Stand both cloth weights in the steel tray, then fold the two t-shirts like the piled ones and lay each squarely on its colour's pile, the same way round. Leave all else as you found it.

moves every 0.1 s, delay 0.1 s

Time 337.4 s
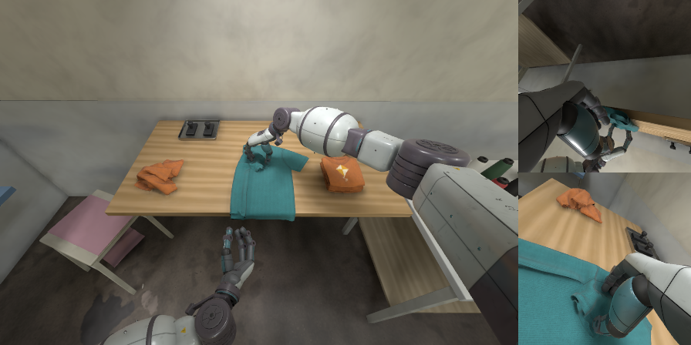C548 R498662415505600498407505537057t521520653i530597654m506598655e588581323 L479658322482479596438426473025t521464653i530420654m506419654e374636216 E500548

R498493501
R499492500i501500500
R500492500i500499500
R500492500
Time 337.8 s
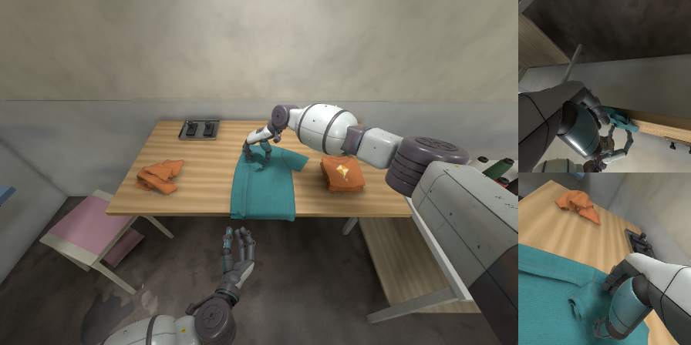C548 R497660415505600498407505537060t521518653i530599655m506598655e588580323 L479658322482479596438426473025t521464653i530420654m506419654e374636216 E500548

R501493500
R501493500
R500494500
R500495499
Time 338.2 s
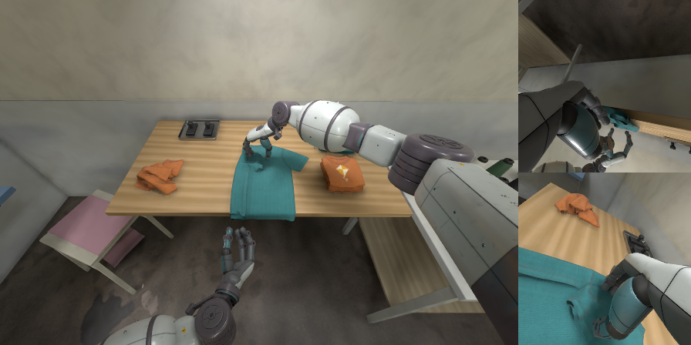C548 R497656415505600498407505537060t521518653i530598655m506598655e589578323 L479658322482479596438426473025t521464653i530420654m506419654e374636216 E500548

R501496499
R501496500
hold
hold
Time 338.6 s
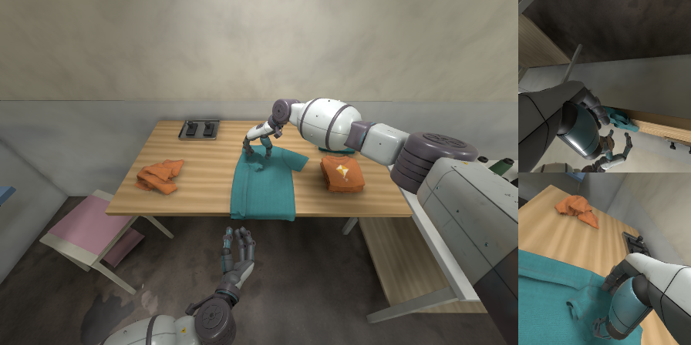C548 R497654415505600498407505537060t521518653i530598655m506598655e590578323 L479658322482479596438426473025t521464653i530420654m506419654e374636216 E500548

hold
R505497499500502501500 L499498501501499496500t500504500i500496500m500497500
R509494497501503502500 L497495501501498492500t500507500i500493500m500494500
R515491495502504502500e523494493 L496492501501497488500m500494500
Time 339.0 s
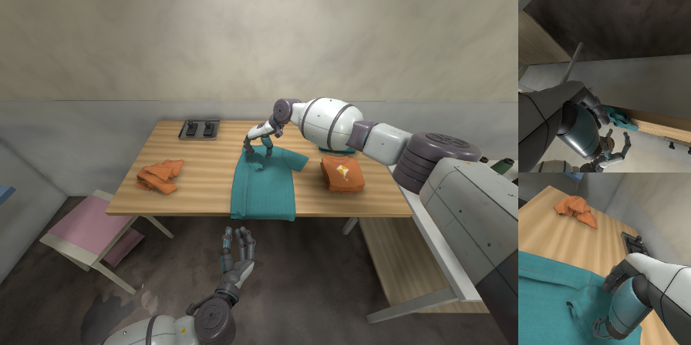C548 R499653415503600499408504539060t521518653i530598655m506598655e593577322 L478657322480480596434430471031t521468653i530416654m506416654e374636215 E500548

R517490494502505503500e527493491 L496490502501497485500
R518488493502506503500 L495490504502497483500
R517490491501505503500 L494491504502496483500
R516489491502505504500 L495490505501496484500
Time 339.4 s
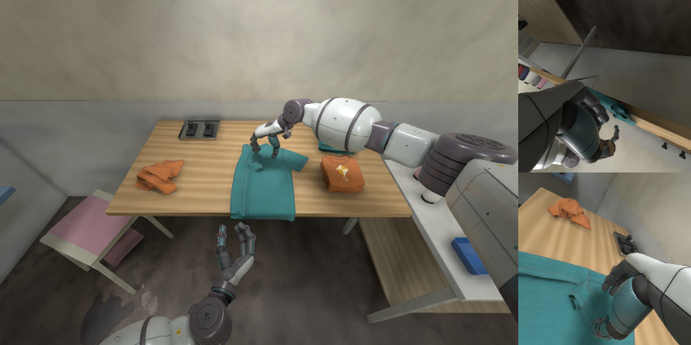C548 R506648412499600502412499547060t521518653i530598655m506598655e605575318 L476653323470484594421449466038t521471653i530413654m506413654e374636211 E500548

R516491491502506504500 L495490506501497484500e501501495
R516492490502506504500 L496491506502497483500e501501495
R515492489502505503500 L495491506502496483500
R514492488502505503500 L495491507502496484500
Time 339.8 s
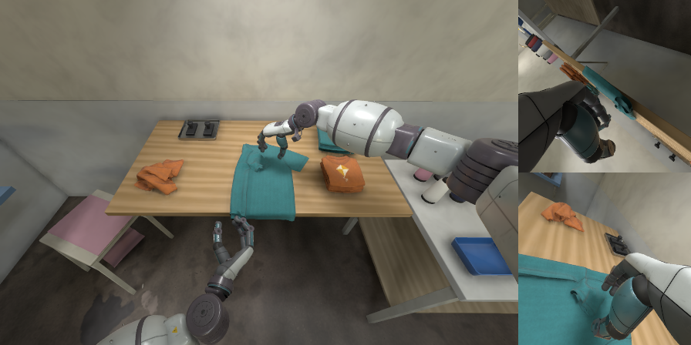C548 R512644408495600505416493553060t521518653i530598655m506598655e614574313 L474649325463490592413468462038t521471653i530413654m506413654e375636209 E500548

R512493488501505504500 L496492507502497484500
R511495488501505504500 L496492507502497484500
R510496487502506503500 L496492508501496484500
R509498486502506503500 L496493508501496483500
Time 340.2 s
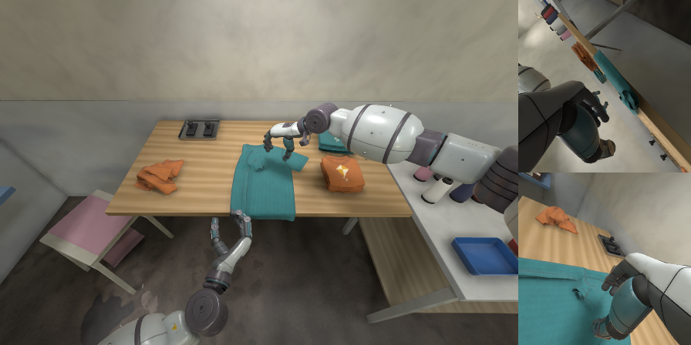C548 R517642403490599508421487559060t521518653i530598655m506598655e623573307 L471646328457497590410491457038t521471653i530413654m506413654e377638206 E500548

R509498487502505503500e518498486 L497493508501497483500e507505497
R508500486503506503500 L497492509498497485500e503502503
R507500485505507504500 L496491510493498486500e500500508
R506501483506508504500 L496492511491499486500
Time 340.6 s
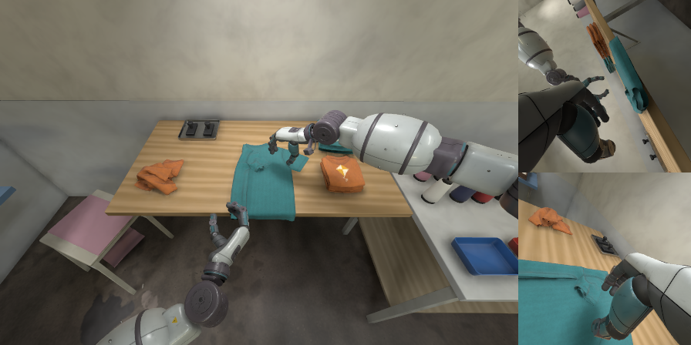C548 R521641397486598514427481566060t521518653i530598655m506598655e631573300 L470643332453510588413511452038t521471653i530413654m506413654e380640205 E500548

R506503481505508504500 L496493512491499486500
R505500480506508504500 L496491514491499486500
R505501479506508504500 L496492515491499485500
R506501478506508504500 L495492516491499485500
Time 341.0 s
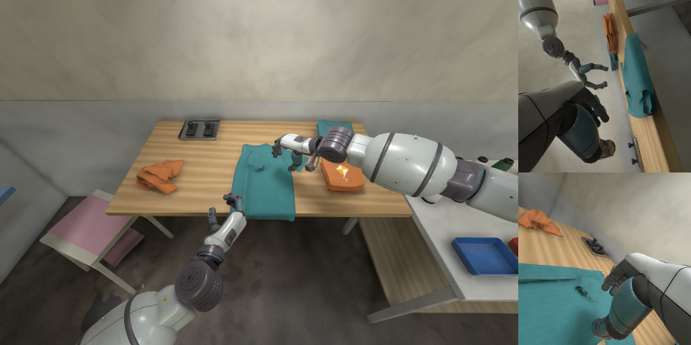C548 R523641389483595524437470572060t521518653i530598655m506598655e639579290 L468641338457532584417523449038t521471653i530413654m506413654e379640210 E500548

R505501478506508503500 L496492516491499486500
R504501477506508503500 L496492517491499486500
R504502476505508504500 L496493518491499486500
R504502475506508504500 L496493518490499485500e492493523
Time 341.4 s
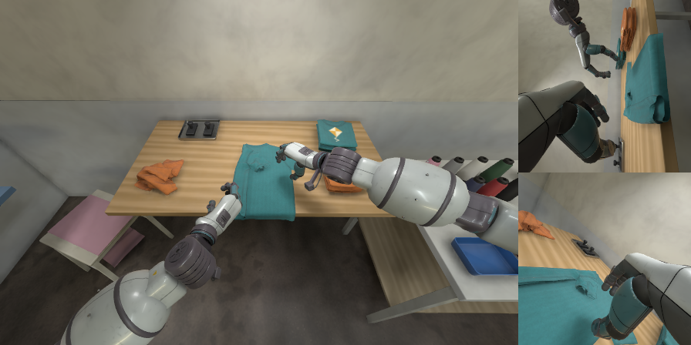C548 R526641379480591535450460577060t521518653i530598655m506598655e644592274 L466638346466554577425534443038t521471653i530413654m506413654e377638220 E500548

R503502475506507503500 L496494517490499485500
R502501474506508503500e504520471 L496495518491499486500
R502501474506508504500 L496496518491499486500
R501502474506508504500 L497496518491499485500
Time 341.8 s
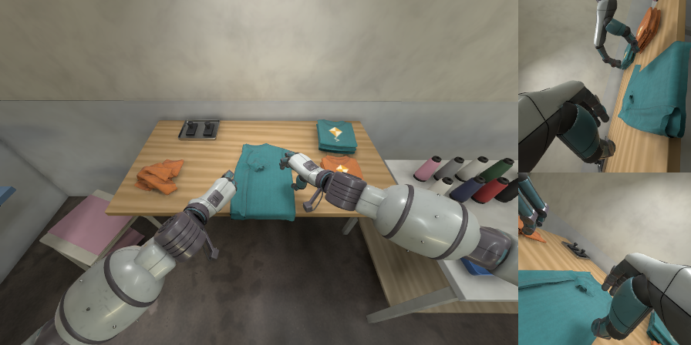C548 R527641369480587544460451578060t521518653i530598655m506598655e646599264 L465637352477569568433540437038t521471653i530413654m506413654e375636226 E500548

R501503474506508503500 L498496517491500486500
R500502473507508503500 L498497517491502489500
R499503472508507502500 L498498516490505492500
R497505472510507502500e492526467 L500499516489509496500
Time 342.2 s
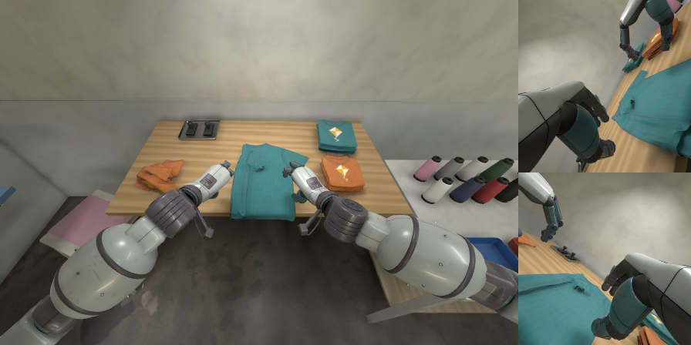C548 R527641358481581555472442577060t521518653i530598655m506598655e645609250 L465636359492581558440542432038t521471653i530413654m506413654e372632234 E500548

R495507471511507502500e488528465 L501499516489512500500
R494509470511507501500e484529462 L502499517488513501500
R493510470512507501500e481529460 L503498516488513501500
R491513468512507502500e479528459 L503499515488513501500
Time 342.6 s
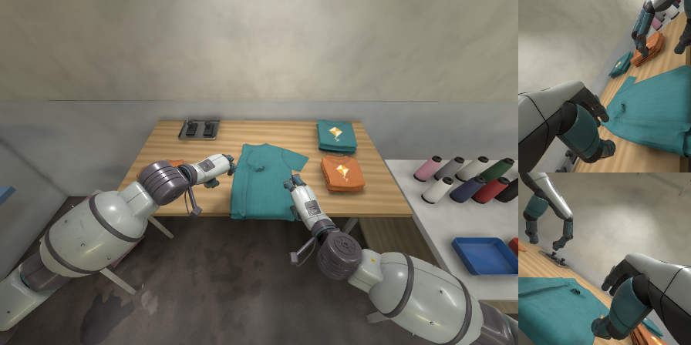C548 R526642346485571569482430569060t521518653i530598655m506598655e641620235 L466636365501590544430532436038t521471653i530413654m506413654e364620250 E500548

R489515467511507502500e477527460 L504500516488513501500
R488515467511507501500e476525462 L505499517489513501500
R487518467512507501500e475523465 L506500516488513501500
R486518466512507501500 L507500516488513501500
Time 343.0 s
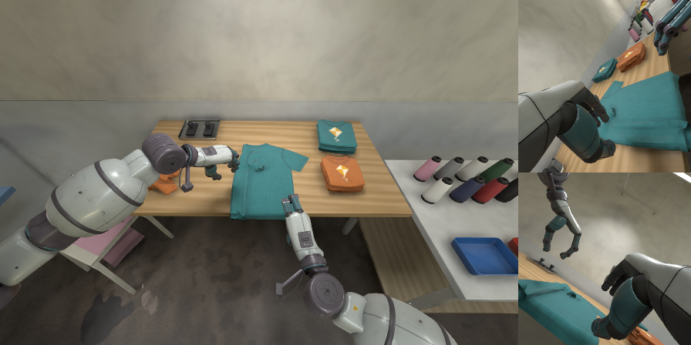C548 R522648331492556583492417555060t521518653i530598655m506598655e630633214 L468636372506597525416519448038t521471653i530413654m506413654e363607269 E500548

R486518466511506501500 L508499516489513500500
R486517468510506501500 L508499514490512500500
R487515472509505501500 L507499512491510501500
R490512478507504501500 L505500509493508501500
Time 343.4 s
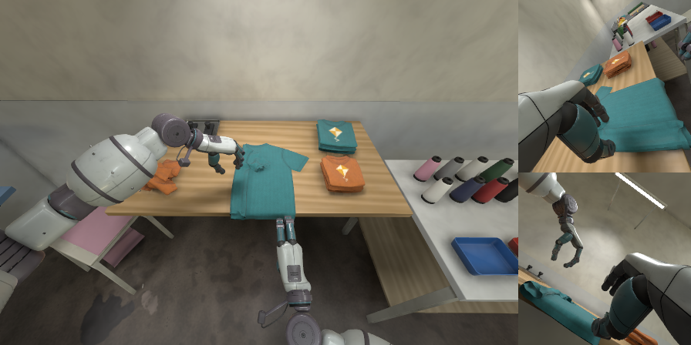C548 R516654317498542591498409542060t521518653i530598655m506598655e620640203 L471636378508599509408511462038t521471653i530413654m506413654e370604282 E500548

R493508485505503501500 L504500507494505501500
R496505492 L502500504497503500500
hold
hold
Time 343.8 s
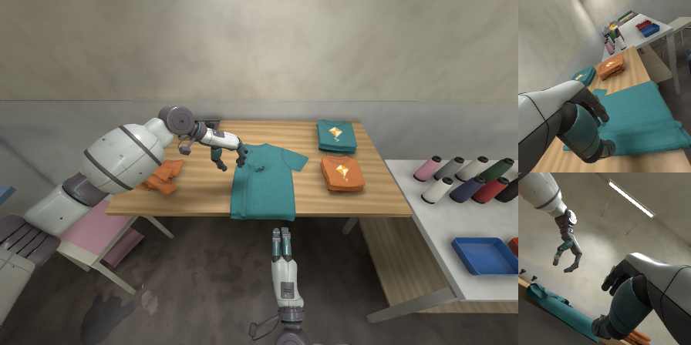C548 R515656313501538593500407538060t521518653i530598655m506598655e616641200 L472636379508600503406509467038t521471653i530413654m506413654e374603286 E500548

hold
hold
B503496500
B508488500
B513480500
